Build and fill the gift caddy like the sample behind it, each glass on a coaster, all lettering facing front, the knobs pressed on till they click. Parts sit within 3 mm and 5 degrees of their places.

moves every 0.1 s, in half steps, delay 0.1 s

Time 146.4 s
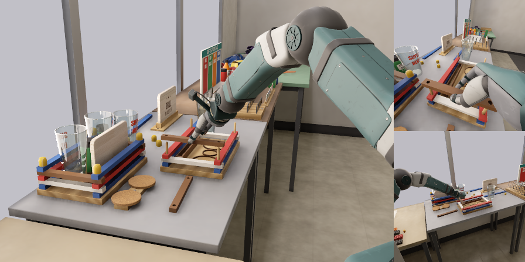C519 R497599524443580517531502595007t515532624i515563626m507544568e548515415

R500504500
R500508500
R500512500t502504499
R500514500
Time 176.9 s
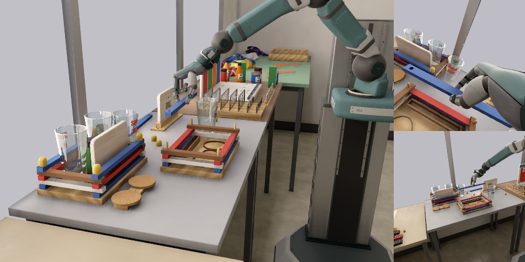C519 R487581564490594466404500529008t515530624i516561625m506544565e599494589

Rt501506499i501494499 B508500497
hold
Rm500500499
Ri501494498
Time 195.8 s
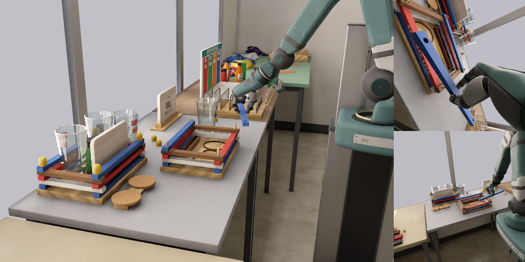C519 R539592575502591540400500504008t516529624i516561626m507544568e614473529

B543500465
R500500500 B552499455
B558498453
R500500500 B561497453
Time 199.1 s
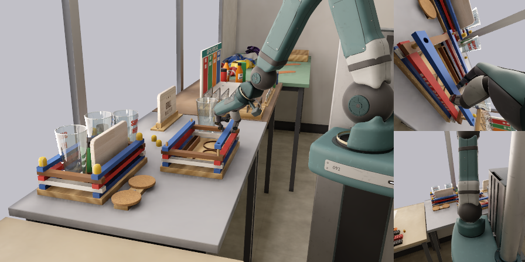C519 R525601550512590541404500527008t516529624i516561626m507544568e579476491

R500512500
R500508500
hold
hold
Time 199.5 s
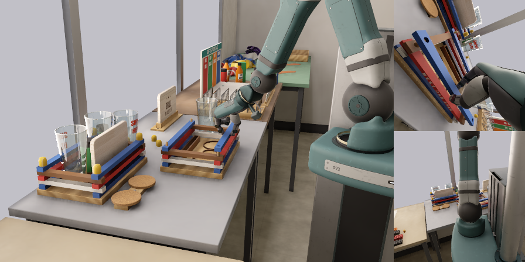C519 R525603550512590542404500527008t516529624i516561626m507544568e578477492

R500514500
R498528501i500497499
R498522501t500501500i500499500
R500510500t500499500i500501500
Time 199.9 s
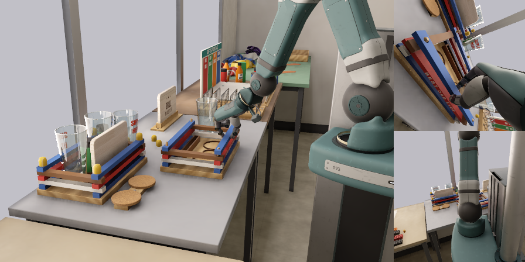C519 R525607550512590541404500527008t516529624i516561626m507544568e575479495

Rt500497500i500503500
Rt500495500i500505500
Rt500493500i500509500m500500502
Rt499497500i499507500
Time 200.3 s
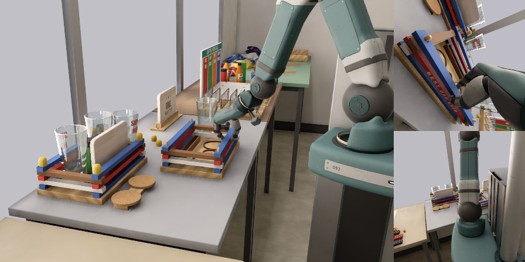C519 R525607550512590542404500527014t516526624i516565626m507544568e575479496

Rm500501503
Ri499500499m500500502
Rm500500502
R500494500m499500502
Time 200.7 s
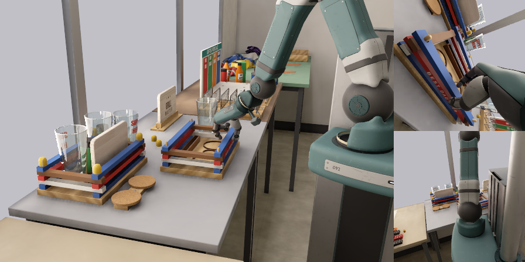C519 R525607550512590542404500527018t515524624i515570625m507544572e575479496

R500476500m499500502
R500458500
R500454500m500500502
R500462500
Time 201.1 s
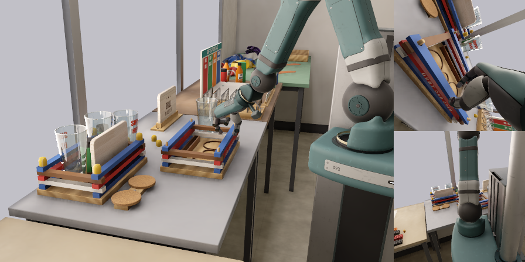C519 R525599550511590542404500527018t515524624i515570625m506544574e580476490

R500480500
hold
R500500500
hold
Ri500500501
Rt500496501i501506502m500500505
Rt500484502i502517502m499503522
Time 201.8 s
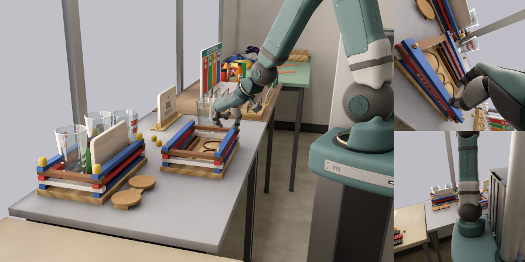C519 R525597550512590542404500527019t515523624i515571626m506544574e582475488

Rt500473500i505527500m498525543
Rt500470498i504525498m500556544
Rt500478497i506519497m501553528
Ri505510498m502540508
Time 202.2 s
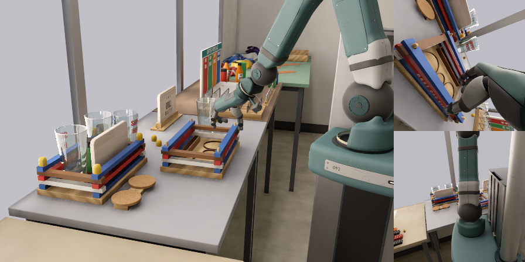C519 R525597550512590542404500527079t515495625i519599626m505579623e582475488

Rm501518500
hold
R493500504t500506501i500494501m500492500
R472500520495506503500t500511501i500488501m500488500
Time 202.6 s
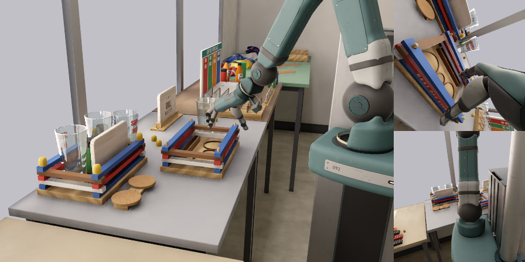C519 R525597550511590542404500527096t515489623i524604625m506604626e582475489

R448500538488512507500t500515501i500488501m500489500
R426498553484516509500t500513500m500489500
R412498560483518510500t500512500i500492499m500488500
R408498561483520510500t500513500i500491500m500488500
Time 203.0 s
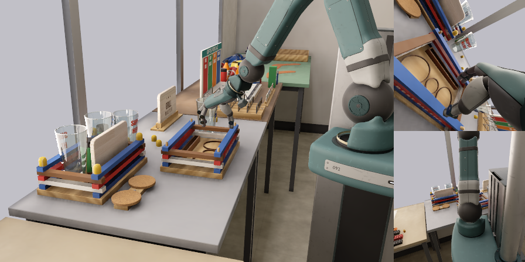C519 R512597559511594532407498537072t515504624i524592626m506590626e573480497

R407500559483520510500t500513500i500490500m500488500
R406500557484520512500t500511500i500489500m500488500
R405498555484520512500t500509500i500489500m500489500
R403498552483520510500t500502500i500489500m500494500
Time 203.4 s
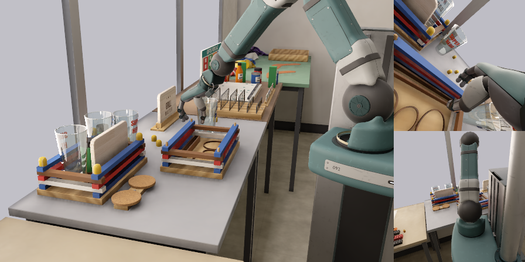C519 R490597573507599515415498552041t515520624i524577626m506573626e562489506

R402502550483520510500t500502500i500494500m500497500
R404514549485520511500t500500499i500498500m500498500
R414530543487518510500t500505499i500497499m500497499
R442554528492512507500t500499500i500499500m500500499
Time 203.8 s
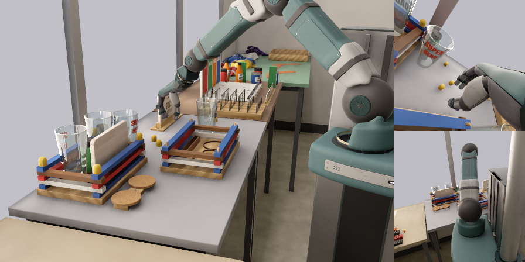C519 R469601583502600502423501564033t515522624i524571626m506570625e550504515

R470570512497506504500t500504500i500497499m500498499
R489568504499502503500t500500501i500501500m500501500
R498554501
R500530500
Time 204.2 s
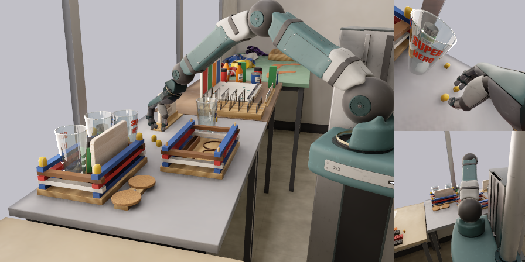C519 R465613585501600499425501566031t515524624i524569625m506569625e545514519

hold
hold
R502502499
R502518499
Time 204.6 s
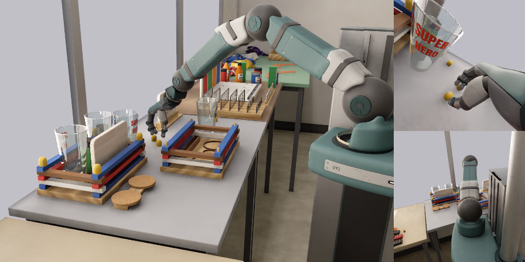C519 R465616584500600500425500566032t515523625i524570625m506570625e544514519

R502536499
R502538499
R500530500t500506500i500495500m500496501
R500518500
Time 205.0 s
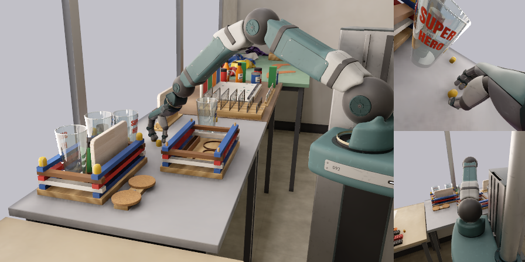C519 R466622584500600500425500566032t515523625i524570625m506570625e543518521

R500508500t500506500i500495500m500495500
Rt500505500i500495500m500495500
Rt500503499i500499500m500498499
Rt501508498i500496499m500496499
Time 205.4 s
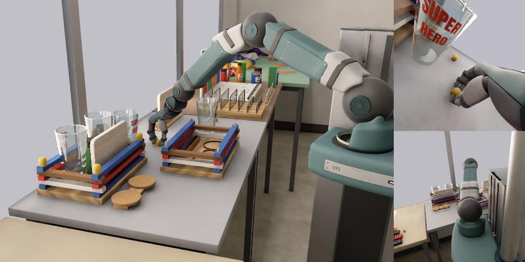C519 R466624584500600500425500566019t515530625i524564625m506564626e543519521

Rt500503499i500499499m500498499
Rt500506499i500497499m500496499
Rt500507498i499496499
R502496499t500508498m500496499
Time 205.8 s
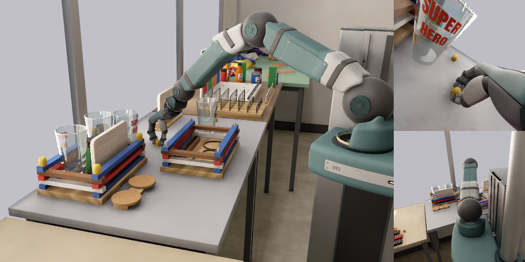C519 R466624584500600500425500566015t516533624i524562625m506563625e543519521

R502472499m500496498
R501444493m500495498
R501428469500496500500
R505428442500492500500m500496499
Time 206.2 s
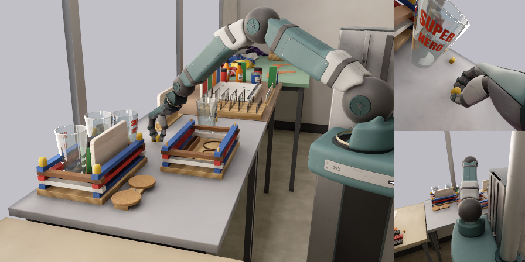C519 R466616583500600500425500566014t515533624i523562625m506562625e545512518

R506440421500490500500
R508454408500490500500t500508497
R512466402499488498500m500495498
R515472400499488498500t500508498
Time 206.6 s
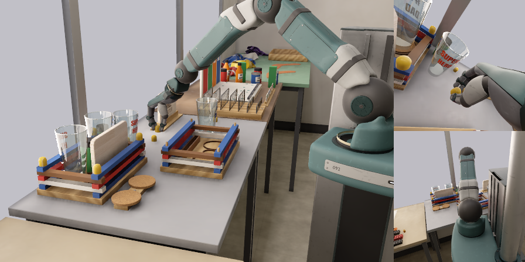C519 R467604566500600501420499560014t515533624i523562625m506562625e550498507

R519476398499488498500i500496499
R523478398499486498500t500510497i500495499m500494498
R527478400500486500500
R529482404500488500500t500509497i499496499
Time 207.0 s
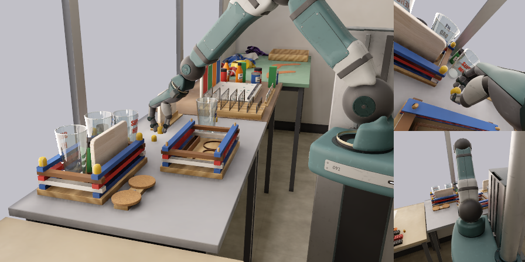C519 R472599544500600501414500552014t515533624i524562625m506562625e557487496

R525496422497490499500t500508498i499497499m500495498
R518508446499494498500t500506498m500496498
R508510473499496498500i500498499
Rt500506499
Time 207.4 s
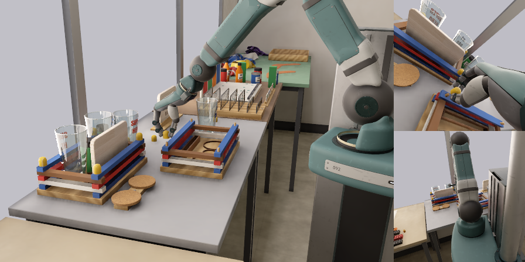C519 R477598530500600501411500546014t515533624i524562625m507562625e560484491

hold
Rt501509497i499496499m500495498
Rt501509497
R499502498501498502500t501508498i499497500
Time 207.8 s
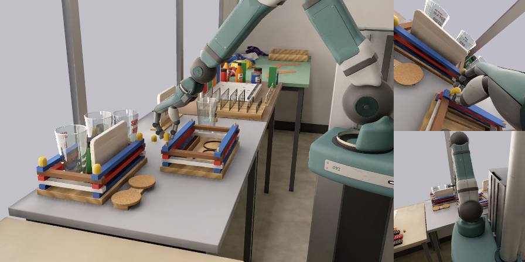C519 R477598529500600500411500546014t516533624i524562625m507562625e560484491

R501504497505496504500
R501508497506494503500t500508498
R500512500506496503500t500507498m499496499
R500516500504498503500t500505498i500498499m499497499
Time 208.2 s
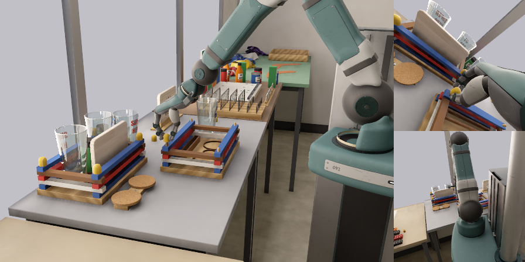C519 R477600529497600504410496543014t516533624i524562625m507562625e560484491

R500516500t500504499i500499499m500498499
R500510500t499503499
Rt500504499m500497499
Rt500508498i499497499m500496498
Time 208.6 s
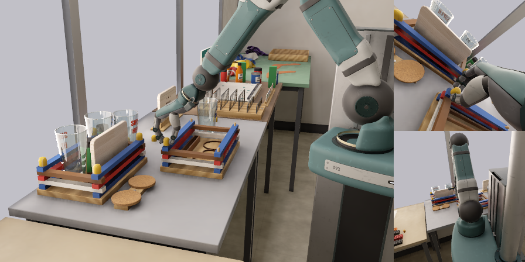C519 R477602529497600505409495542015t515532624i524562625m506562625e558485491

Rt501510497i499496499m500495498
Rt500508498i500497499m500496498
Rt500502500i500499500m500499500
Rt500498500i500501500m500501500
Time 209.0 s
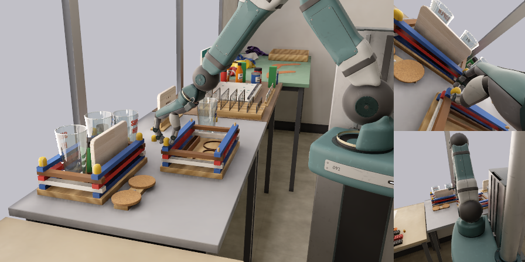C519 R477602529497600505410495542015t515532624i524562625m506562625e558485491

Rt500496500i500504500m500503500
Rm500503500
hold
hold
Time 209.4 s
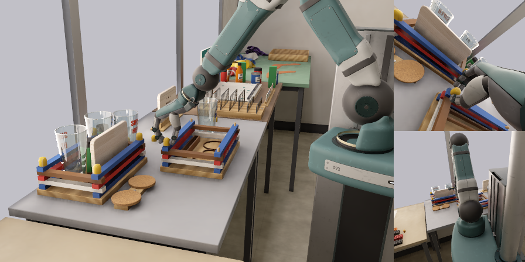C519 R477602529497600505410495542022t515529624i524565625m506565625e558485491

R500490500t500499500m500501500
R500480500t500505500i500497500m500496500
R502478499
R503480496t500504500m500496500
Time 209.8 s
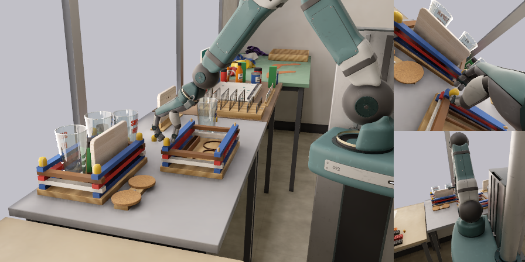C519 R477599529497600505410495542017t515532624i524564625m506563625e560484490

R503488496t500504500i500497500m500495500
R502496499t500503500i500497500
Rt500503500m500495500
Rt500503500i500497500m500497500
